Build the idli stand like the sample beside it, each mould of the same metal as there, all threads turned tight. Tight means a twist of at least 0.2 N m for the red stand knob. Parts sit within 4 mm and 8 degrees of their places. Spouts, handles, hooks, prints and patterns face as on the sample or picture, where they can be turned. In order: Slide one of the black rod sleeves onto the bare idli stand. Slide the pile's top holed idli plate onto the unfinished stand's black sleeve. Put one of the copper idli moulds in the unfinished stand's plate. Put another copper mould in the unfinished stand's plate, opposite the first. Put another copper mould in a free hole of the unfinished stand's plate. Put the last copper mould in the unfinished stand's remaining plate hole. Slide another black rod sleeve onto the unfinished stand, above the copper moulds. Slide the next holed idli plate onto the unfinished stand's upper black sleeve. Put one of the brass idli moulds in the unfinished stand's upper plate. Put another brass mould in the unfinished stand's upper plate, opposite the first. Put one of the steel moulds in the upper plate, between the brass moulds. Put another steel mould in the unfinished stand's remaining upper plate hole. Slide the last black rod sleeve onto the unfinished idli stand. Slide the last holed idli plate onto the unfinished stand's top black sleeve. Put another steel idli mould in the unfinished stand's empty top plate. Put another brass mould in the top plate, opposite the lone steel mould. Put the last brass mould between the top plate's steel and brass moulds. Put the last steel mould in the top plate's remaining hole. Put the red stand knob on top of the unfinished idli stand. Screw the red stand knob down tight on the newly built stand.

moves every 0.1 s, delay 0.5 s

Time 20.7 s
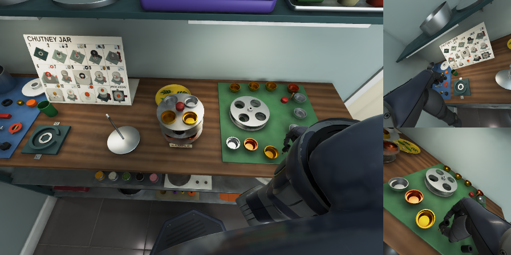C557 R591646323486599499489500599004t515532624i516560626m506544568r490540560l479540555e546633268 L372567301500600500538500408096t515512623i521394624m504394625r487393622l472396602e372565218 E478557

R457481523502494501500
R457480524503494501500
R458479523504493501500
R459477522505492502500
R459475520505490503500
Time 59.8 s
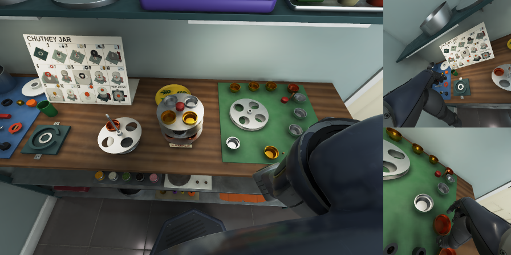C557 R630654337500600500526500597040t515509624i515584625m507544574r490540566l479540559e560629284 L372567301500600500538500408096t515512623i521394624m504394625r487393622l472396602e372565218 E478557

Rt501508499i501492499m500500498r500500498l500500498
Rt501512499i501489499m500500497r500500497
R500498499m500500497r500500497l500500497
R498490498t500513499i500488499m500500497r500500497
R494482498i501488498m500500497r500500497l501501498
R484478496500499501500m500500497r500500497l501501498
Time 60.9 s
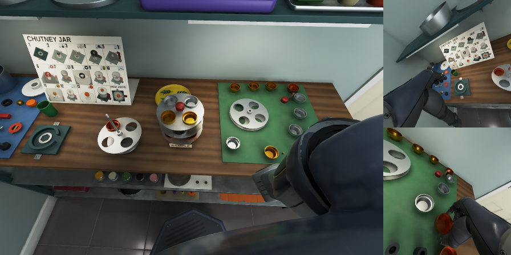C557 R628652337500600500526500597033t515513624i515578626m507544569r490540561l479540556e559629284 L372567301500600500538500408096t515512623i521394624m504394625r487393622l472396602e372565218 E478557

R448489509498496501500
R449490512499496501500m500501499r499501499l500501499
R450489516500496501500
R451488518500495501500
R452487520500494501500r500502499
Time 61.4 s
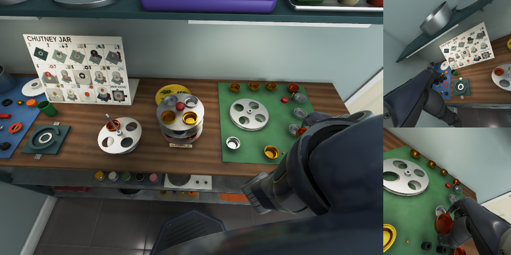C557 R607641335500600498521501598033t514513624i515577625m507544565r491541557l479541553e551632276 L372567301500600500538500408096t515512623i521394624m504394625r487393622l472396602e372565218 E478557

R454486521501494501500
R455483521502494500500
R455481521503493500500
R454479519505492500500
R454478516506492501500
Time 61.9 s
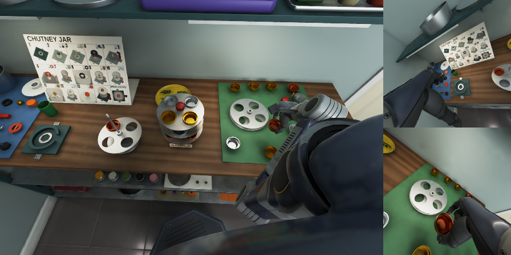C557 R578635342500600497513503599033t515513625i515578625m507545563r490542556l478542551e546633270 L372567301500600500538500408096t515512623i521394624m504394625r487393622l472396602e372565218 E478557

R454477513507493501500
R454477510507493501500
R453477507508494501500
R452478504508495501500e496496512
R451479501508495501500e495496512
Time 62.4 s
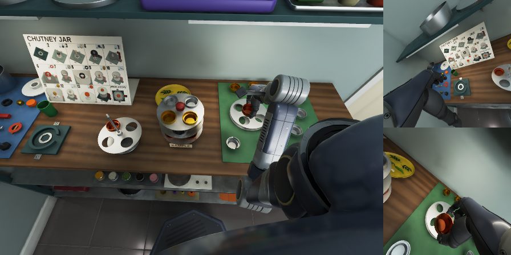C557 R553626354501600501501499600033t515513625i515578625m507545563r490543555l478542551e546632277 L372567301500600500538500408096t515512623i521394624m504394625r487393622l472396602e373565217 E478557

R451480499508495502500
R451482497507496502500
R450484496507496501500
R449487493506497501500
R449489491505497502500
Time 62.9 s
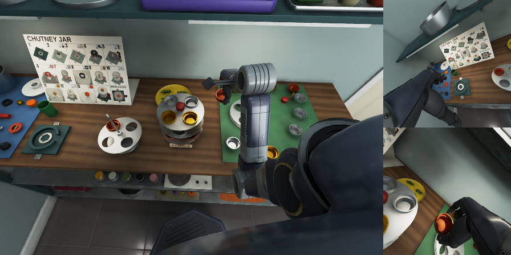C557 R526614360499599514489485598033t515513625i515578625m507545563r490543555l478542551e544630285 L372567301500600500538500408096t515512623i521394624m504394625r487393622l472396602e373565217 E478557

R449493490504498501500
R449497488503498501500
R449503486
R451510484
R454517483498500500500
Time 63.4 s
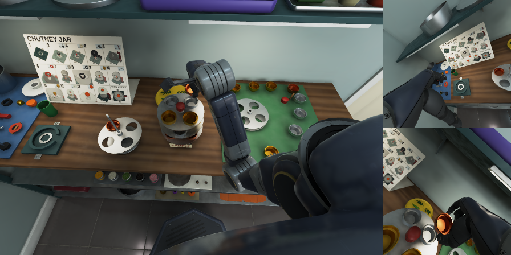C557 R498605359496596527482473594033t515513625i515578625m507545563r490543555l478542551e537627292 L372567301500600500538500408096t515512623i521394624m504394625r487393622l472396602e373565217 E478557

R457523482497500500500
R460527480495501499500
R463530479493503499500
R466532477491505499500
R469533476489506499500e480492499
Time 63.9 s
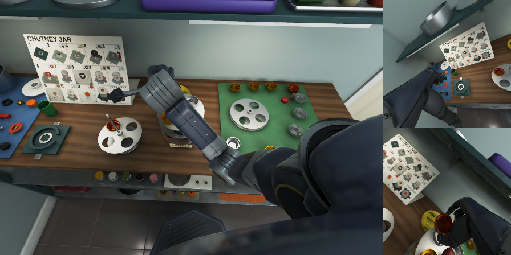C557 R470605352494595531480468593033t515513625i515578625m507545563r490543555l478542551e527624295 L372567301500600500538500408096t515512623i521394624m504394625r487393622l472396602e373565217 E478557

R474532476488507499500
R479530478489507499500
R485526482491505500500
R491522488493504500500
R496518493495503500500
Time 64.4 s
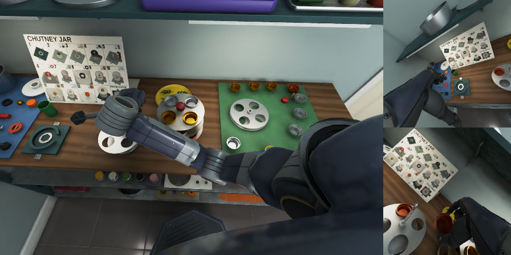C557 R448620341497598521484479596033t515513625i515578625m507545563r490543555l478542551e517621293 L372567301500600500538500408096t515512623i521394624m504394625r487393622l472396602e373565217 E478557

R498514496
R500509498
R501505499
hold
hold
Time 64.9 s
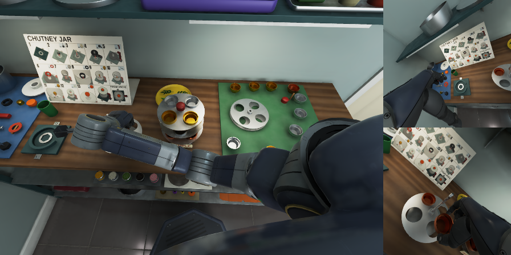C557 R437636330500600503495497600033t515513625i515578625m507545563r490543555l478542551e509619291 L372567301500600500538500408096t515512623i521394624m504394625r487393622l472396602e373565218 E478557

hold
hold
hold
R503499500
hold
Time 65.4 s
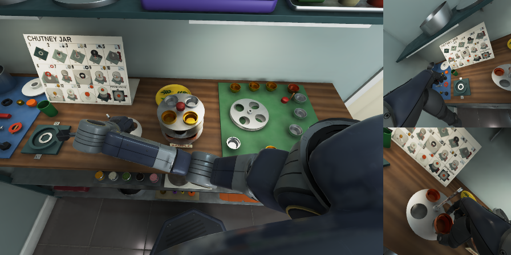C557 R436641329500600500496500600033t515513625i515578625m507545563r490543555l478542551e510619290 L372567301500600500538500408096t515512623i521394624m504394625r487393622l472396602e373565218 E478557

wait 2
R501507500
R501515500
R501515500
R501511500t500510499i500491499
R501507499t500503500i500497500
Rt500499500i500501500
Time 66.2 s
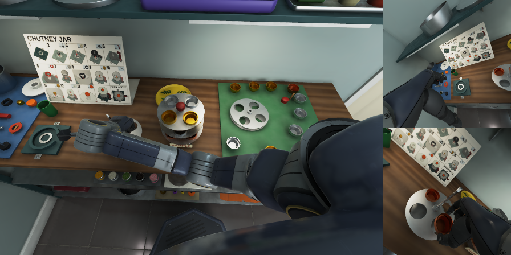C557 R436641329500600500496500600033t515513625i515578625m507545563r490543555l478542551e510619290 L372567301500600500538500408096t515512623i521394624m504394625r487393622l472396602e373565217 E478557

Rt500498500i500502500
Rt500497500i500503500
Rt500496500i500504500
Rt500497500i500504500m500499505r500498504l501498503
R502498500t500498500i500505500m500498507l500499503
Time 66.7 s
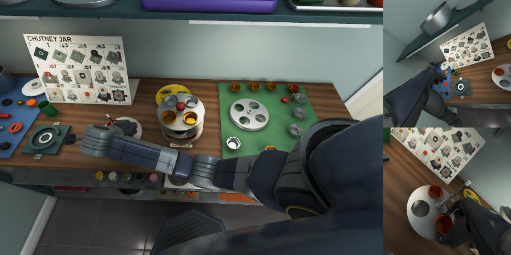C557 R436648329500600500496500600034t515513625i515578625m507545563r490543555l478542551e512621289 L372567301500600500538500408096t515512623i521394624m504394625r487393622l472396602e373565217 E478557

R502490499i500503500m500498507r500498507l500498505
R504482498501499500500m500500506r500500504l500499503
R514481494505496500500r500500502
R527488490509494500500m499501503r500500502l500500502
R538499485513492501500
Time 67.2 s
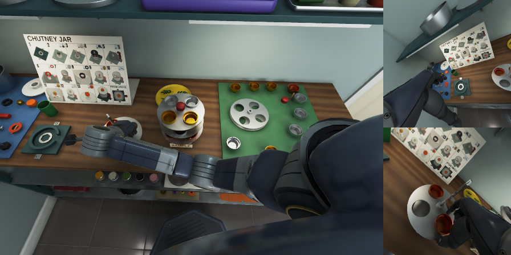C557 R436648329500600500496500600041t515508625i515583625m507544564r490543556l478541552e512621289 L372567301500600500538500408096t515512623i521394624m504394625r487393622l472396602e373565218 E478557

R545508483515491501500m500500501r500500502
R548512480515491501500r500500502l501500501
R549512479515492502500l501500501
R550511477514494502500r500499501
R551509476513495502500l500499501
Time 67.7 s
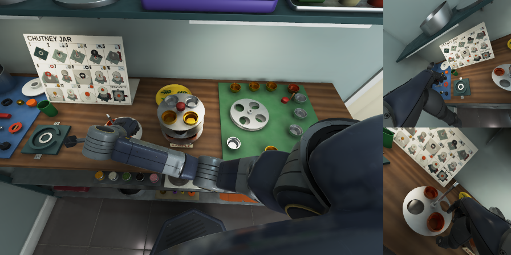C557 R442641327500600508491492599043t515507625i515586625m506543573r490541563l478540557e517624287 L372567301500600500538500408096t515512623i521394624m504394625r487393622l472396602e373565217 E478557

R551507476512497501500
R552507478510499501500
R553506484507503500500
R555506492505506499500
R553504505502510499500
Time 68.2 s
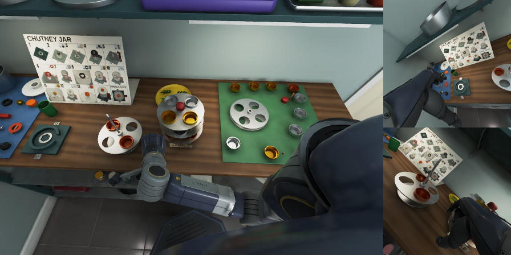C557 R467646318494594534477466591043t515507625i515586625m506544574r490541566l479540559e550633262 L372567301500600500538500408096t515512623i521394624m504394625r487393622l472396602e373565218 E478557

R550503516498514498500
R543501524495517498500
R537499528493518498500
R531497531491518498500
R528497532490518499500
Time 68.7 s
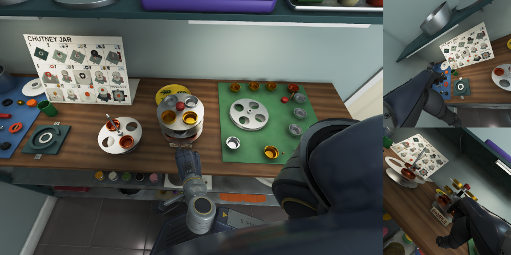C557 R495649309494587549478451585043t515507625i515586625m506544574r490540566l478539560e579619235 L372567302500600500538500408096t515512623i521394624m504394625r487393622l472396602e372565218 E478557

R529496531490517500500
R530495528490516500500
R527494521491513501500
R523495515493510501500
R522496512494508501500
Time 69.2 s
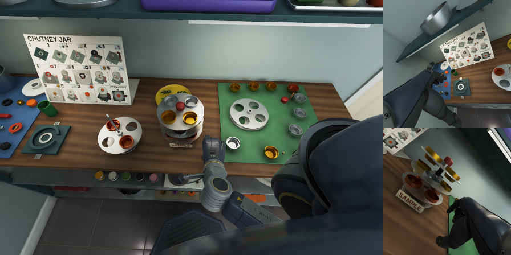C557 R517649322510592539503460592043t515507625i515586625m506544574r490540566l478539560e574618229 L372567302500600500538500408096t515512623i521394624m504394625r487393622l472396602e372565218 E478557

R523496512495508501500
R534495513493510502500
R547494513491512502500
R554495508492511502500
R556496502494509501500
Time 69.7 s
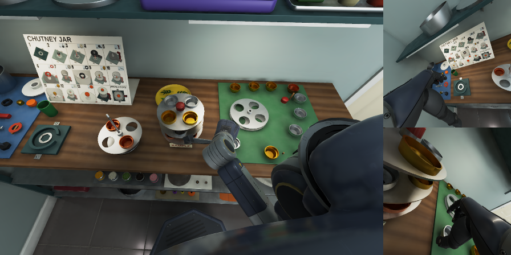C557 R532647335517597519529477593043t515507625i515586625m506544574r490540566l478539560e559628238 L372567301500600500538500408096t515512623i521394624m504394625r487393622l472396602e373565218 E478557

R557497497496508501500
R557497494497507501500
R556498491497506500500
R555499490497505499500
R554500488498504499500
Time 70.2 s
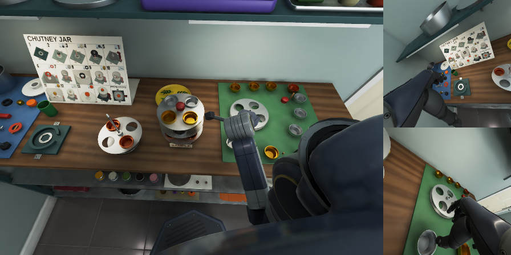C557 R552645341515599502546491588043t515507625i515586625m506544574r490540566l478539560e549632248 L372567301500600500538500408096t515512623i521394624m504394625r487393622l472396602e373565218 E478557

R554500486498503499500
R554499484498503499500
R554500482499503499500
R553501481499503499500
R552501481499502498500
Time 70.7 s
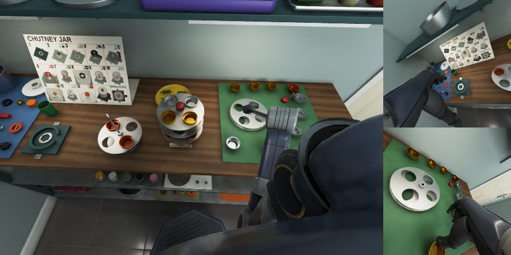C557 R582644337514599493557498582043t515507625i515586625m506544574r490540566l478539560e543633255 L372567301500600500538500408096t515512623i521394624m504394625r487393622l472396602e373565218 E478557

R549501482499502498500
R545501483499502498500
R536503486499501499500
R528506488499501499500
R518509492
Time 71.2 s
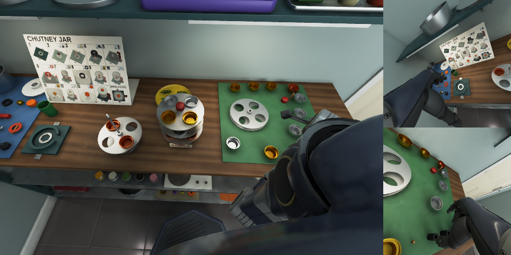C557 R611644328514598489562500579043t515507625i515586625m506544574r490540566l478539560e542633268 L372567301500600500538500408096t515512623i521394624m504394625r487393622l472396602e372565218 E478557

R509510495
R504508497
R502506499
R501503500
hold
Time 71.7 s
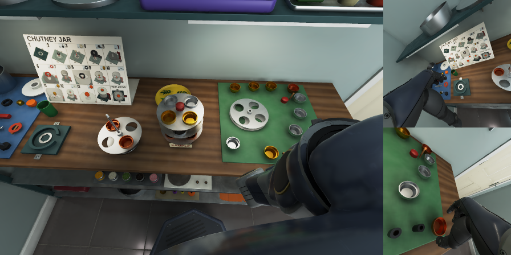C557 R633646320515598487564500577043t515507625i515586625m506544574r490540566l478539560e548631281 L372567301500600500538500408096t515512623i521394624m504394625r487393622l472396602e372565218 E478557

hold
R500500499
hold
hold
R500500499
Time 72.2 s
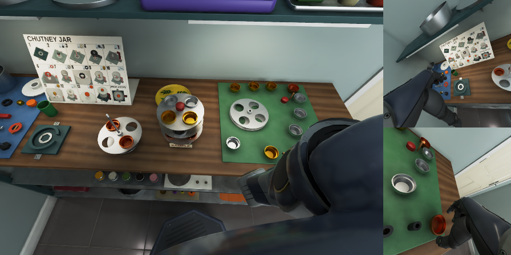C557 R636650319516598487564500577043t515507625i515586625m506544574r490540566l478539560e548631281 L372567301500600500538500408096t515512623i521394624m504394625r487393622l472396602e372565218 E478557

R499501499
hold
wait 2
R501507499
R502514499t500503500i500496500
R502514499500501500500t500504500i500495500
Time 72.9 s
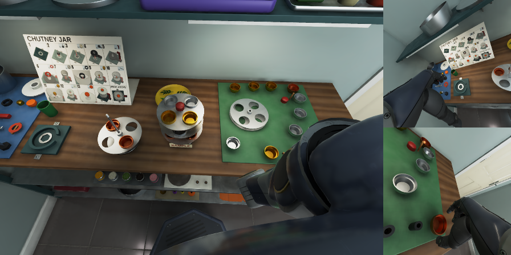C557 R635650319516598487564500577043t515507625i515586625m506544574r490540566l478539560e548631280 L372567301500600500538500408096t515512623i521394624m504394625r487393622l472396602e372565218 E478557

R501510499i500495500
Rt500503500i500495500
Rt500503500i500495500
Rt500503500i500495500
R501500499t500499500i500499500
Rt500503500i500496500m500500499
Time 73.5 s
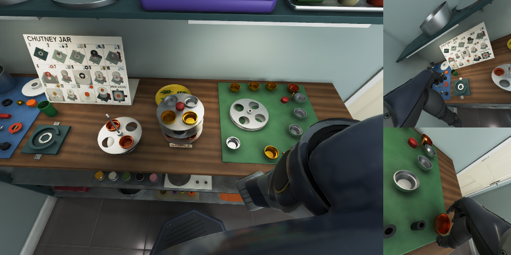C557 R635654319516598487564500576039t515509625i515583625m506544574r490540566l478539560e547632278 L372567301500600500538500408096t515512623i521394624m504394625r487393622l472396602e372565218 E478557

Rt501509499i501492499m500500497r500501498l501501498
R500498499t501512499i501489498r500500497
R499491500500499500500m500500497r500500497l501501497
R496482503500498500500t500513498i501488498m500500497r500500497
R489476508500496500500m500500497r500500497l500500498
R480475515500494500500m500500497r500500497l500500498
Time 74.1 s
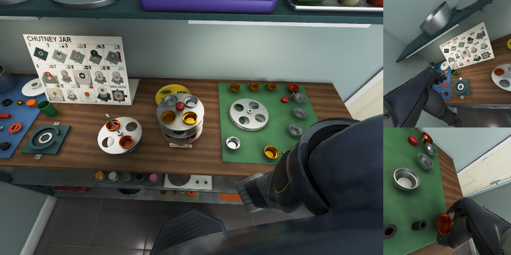C557 R636656319516598487565500576034t515512625i515577626m506544574r490540566l478539560e546632278 L372567301500600500538500408096t515512623i521394624m504394625r487393622l472396602e372565218 E478557

R469477521500492500500
R460481524501490500500t501512499m500500497r500500497l500501498
R454487524501490500500
R452492522501490500500m500500497r500501498l500501498
R451495521500491500500
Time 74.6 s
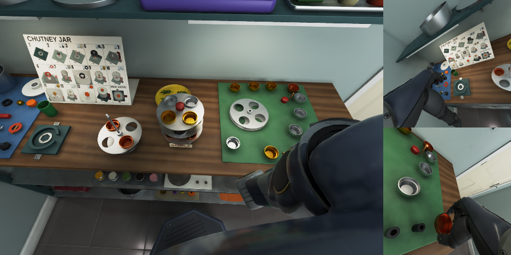C557 R632648322516598487561500579032t515513624i515576625m506544569r490540561l479540556e547632279 L372567301500600500538500408096t515512623i521394624m504394625r487393622l472396602e372565218 E478557

R451497520500492500500
R451499520501492501500t501513499m500501499r499501499l500501498
R451500521501492501500
R451500523501493500500
R452501523500493500500m500501499r500502499
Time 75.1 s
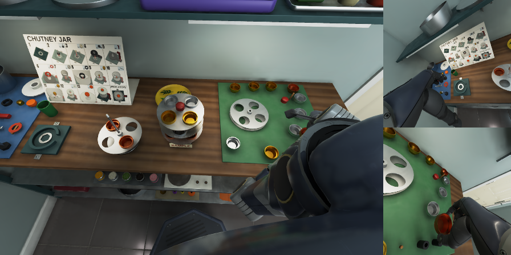C557 R609640335520598492546498589032t515513624i515576625m506544565r491541558l479541553e543633273 L372567301500600500538500408096t515512623i521394624m504394625r487393622l472396602e372565218 E478557

R453501524500494501500
R453501525500495501500
R454501526500495500500
R454500527500495500500
R454500527500496501500
